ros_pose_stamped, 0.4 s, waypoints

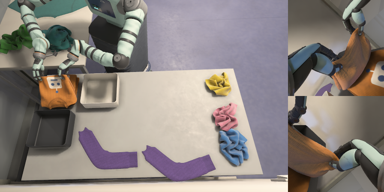R 630 -114 908, 51 23 -83, 76 33 56, 4, tips 13 33 103, 18 50 105, 3 50 105. L 554 -4 906, 55 0 -84, -84 6 -54, 4, tips 14 -34 102, 17 -51 105, 4 -50 104. Base. Camera 774 713 1797, -35 -24 -91, -50 86 -3
right_pose: {position: {x: 0.6304, y: -0.1138, z: 0.9075}, orientation: {x: 0.523, y: 0.801, z: 0.247, w: 0.156}}
right_gripper: {position: 0.0044}
right_thumb: {thumb_x: 0.0134, thumb_y: 0.0330, thumb_z: 0.1034}
right_index: {index_x: 0.0179, index_y: 0.0498, index_z: 0.1050}
right_middle: {middle_x: 0.0032, middle_y: 0.0501, middle_z: 0.1050}
left_pose: {position: {x: 0.5537, y: -0.0043, z: 0.9055}, orientation: {x: -0.657, y: 0.698, z: -0.195, w: 0.208}}
left_gripper: {position: 0.0036}
left_thumb: {thumb_x: 0.0143, thumb_y: -0.0345, thumb_z: 0.1023}
left_index: {index_x: 0.0173, index_y: -0.0509, index_z: 0.1046}
left_middle: {middle_x: 0.0038, middle_y: -0.0504, middle_z: 0.1042}
base: {forward: 0.0000, left: 0.0000, turn_left: 0.000}

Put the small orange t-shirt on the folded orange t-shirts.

right_pose: {position: {x: 0.6000, y: -0.1331, z: 0.8628}, orientation: {x: 0.526, y: 0.806, z: 0.228, w: 0.145}}
right_gripper: {position: 0.0000}
right_thumb: {thumb_x: 0.0144, thumb_y: 0.0482, thumb_z: 0.0973}
right_index: {index_x: 0.0172, index_y: 0.0384, index_z: 0.1008}
right_middle: {middle_x: 0.0036, middle_y: 0.0437, middle_z: 0.1021}
left_pose: {position: {x: 0.5228, y: -0.0231, z: 0.8612}, orientation: {x: -0.663, y: 0.700, z: -0.189, w: 0.188}}
left_gripper: {position: 0.0000}
left_thumb: {thumb_x: 0.0146, thumb_y: -0.0463, thumb_z: 0.0973}
left_index: {index_x: 0.0173, index_y: -0.0406, index_z: 0.1008}
left_middle: {middle_x: 0.0040, middle_y: -0.0469, middle_z: 0.1023}
base: {forward: 0.0000, left: -0.0001, turn_left: 0.000}
